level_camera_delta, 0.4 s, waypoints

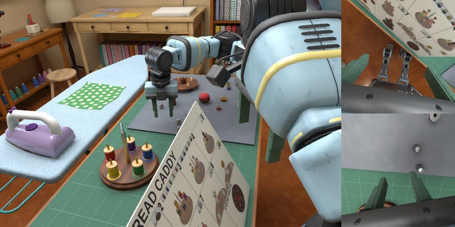R -61 509 849, -1 100 0, 100 1 0, 44. L 134 293 397, 0 100 0, -17 0 99, 110. Base. Camera 592, -4 52 86, 100 7 0

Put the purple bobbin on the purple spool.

R571520568500499499500 L500500500 B500500500
